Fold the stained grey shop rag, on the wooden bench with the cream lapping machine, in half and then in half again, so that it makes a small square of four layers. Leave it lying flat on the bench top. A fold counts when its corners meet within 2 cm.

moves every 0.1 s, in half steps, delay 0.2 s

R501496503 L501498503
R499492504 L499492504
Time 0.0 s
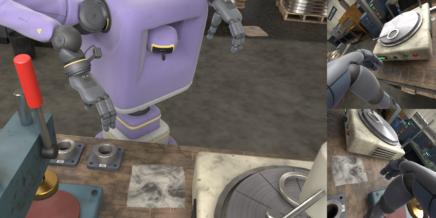C535 R463624419500600500566500425082t517489604i526592607m507592607e381567469 L548590471500600500434500575083t517511604i526408607m507408607e582559545

R499480504e498498496 L498480506e501510491
R499466504e495490494 L498464506e499508487
R498452503498500499500e495482494 L499454504e495496489
R498446503e495480494 L499446504498500499500e491488492
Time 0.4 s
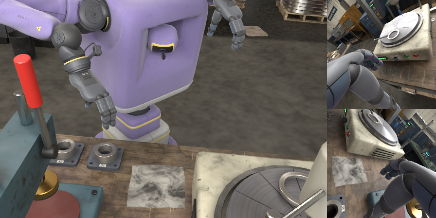C535 R463621419500600500566500425082t517489604i526592607m507592607e381566469 L548587471500600501434500575083t517511604i526408607m507408607e582559544

R499446504e496480492 L501448503e492484494
R501452503e498480492 L501452503e491480496
R501456503e498482492 L501456503e492480497
R501460503e498482492 L502462504e492480497
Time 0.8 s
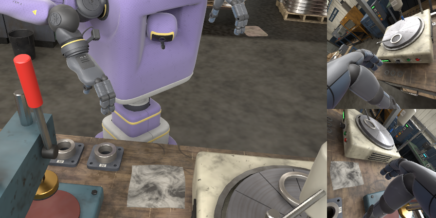C535 R463610419500600500566500425082t517489604i526592607m507592607e379561469 L547576471501600500434501575083t517511604i526408607m507408607e581557543

R501458503e498480492 L502460504e492478497
R499454504e500482493 L501454503e489478495
R499456504e500484493 L501456503e489482495
R501462503e500486493 L501464503e490486493
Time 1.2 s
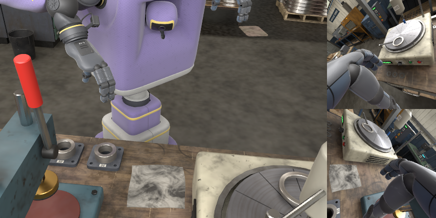C535 R463601419500600500566500425082t517489604i526592607m507592607e379556468 L548567471501600500434500575083t517511604i526408607m507408607e579552542

R499470502e501486491 L503470502e492492494
R501480503e502490494 L503482502e491504492
R501492503 L501494503502500501500e495512494
hold
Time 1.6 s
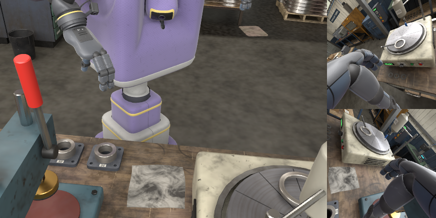C535 R463594419500600500566500425082t517489604i526592607m507592607e379551467 L548560471501600500434501575083t517511604i526408607m507408607e577548541

hold
hold
hold
R522522500500510500500t500503501i500498500m500499500
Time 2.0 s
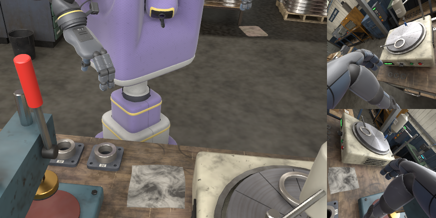C535 R463594419500600500566500425082t517489604i526592607m507592607e379551466 L548560470500600501434499575083t517511604i526408607m507408607e576550540

R541550494500520500500t500509503i500493502m500496501e539636451
R550568491500526500500t500504501i500495500m500495500e559656453
R553570490500528500500t500508502i500493501m500496500e570632466
R557574495500528500500t500515502i500488500m500494500
